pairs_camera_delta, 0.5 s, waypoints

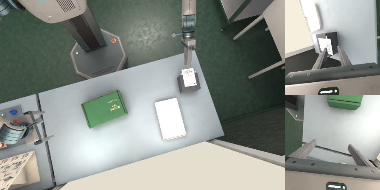R -524 163 920, -3 6 100, 37 93 -4, 128. L 288 -196 1081, 12 84 53, -10 -52 85, 40. Base. Camera 1132, 0 -15 -99

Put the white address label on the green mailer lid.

R: position x=+0 y=+0 z=+0 | L: position x=+4 y=+38 z=-7 rotation rx=-0.5 ry=-0.1 rz=+0.1 grip=-4 | base forward=+0 left=+0 turn_left=+0.0
